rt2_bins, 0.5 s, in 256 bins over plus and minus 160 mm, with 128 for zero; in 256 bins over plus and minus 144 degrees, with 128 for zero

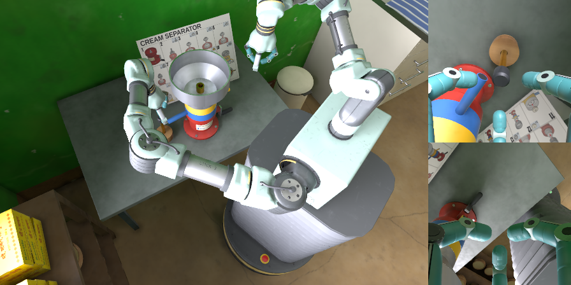R 390 -160 299, 0 0 -100, -99 12 0, 22, tips 0 -19 132, 16 9 132, -16 10 133. L 577 182 172, -6 -10 -99, 73 67 -11, 58, tips 0 37 139, 32 -18 139, -32 -19 139. Base. Camera 47 527 1055, 29 -38 -88, -76 -64 3

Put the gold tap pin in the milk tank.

0 128 128 128 128 128 128 216 128 128 128 128 128 128 128 128 128 128 126 119 128 128 128 160 128 125 125 125 129 124 131 129 124 128 128 128
